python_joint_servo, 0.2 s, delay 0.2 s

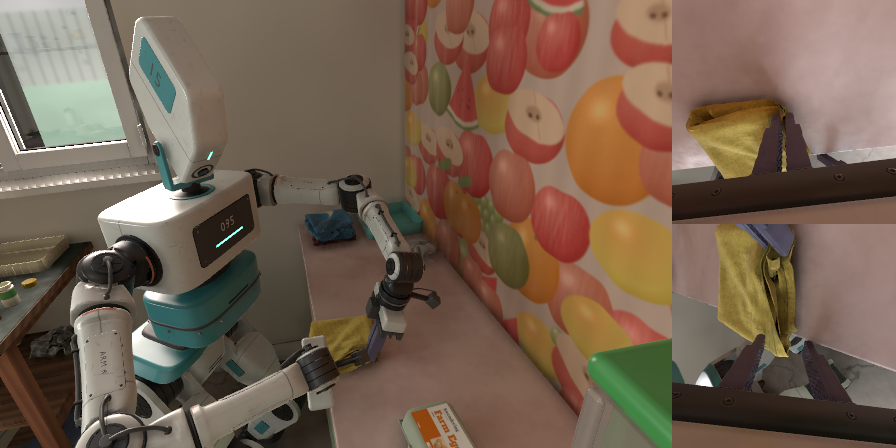R joints 61 44 -75 101 -71 72 18, 364 -59 17, -33 59 -74, 36 -65 -67, 55. L joints 91 8 -103 65 113 -87 -101, 462 25 30, -31 -4 -95, 42 -90 -10, 6. Torso joints 228. Base. Camera 694 -636 701, -37 83 -43, 93 37 -8
right.servo_j([1.072, 0.767, -1.311, 1.758, -1.236, 1.263, 0.315])
right.gripper.move(0.055)
left.servo_j([1.588, 0.145, -1.803, 1.129, 1.967, -1.523, -1.758])
left.gripper.move(0.006)
torso.move(0.228)
base.move(0.000, 0.000, 0.000)

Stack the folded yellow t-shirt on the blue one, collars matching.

right.servo_j([1.011, 0.756, -1.291, 1.711, -1.170, 1.241, 0.231])
